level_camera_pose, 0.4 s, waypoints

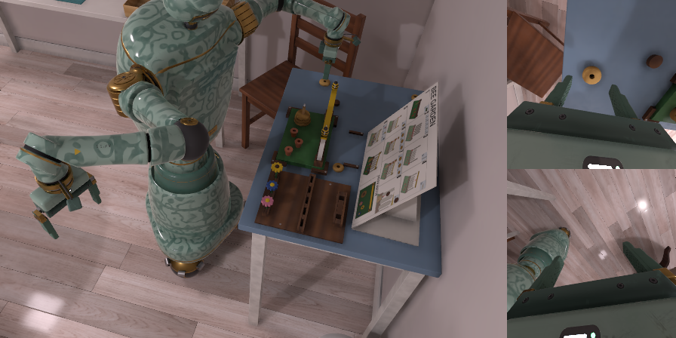R -387 811 546, 0 100 0, -59 0 -81, 110. L 311 980 1349, 0 100 0, -26 0 -97, 69. Base. Camera 1038, 2 76 65, 100 -3 0
R403703387500600500441500419110 L578745587500600500474500403069 B500500500

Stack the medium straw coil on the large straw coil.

R403703386 L578757587500600500474500403069
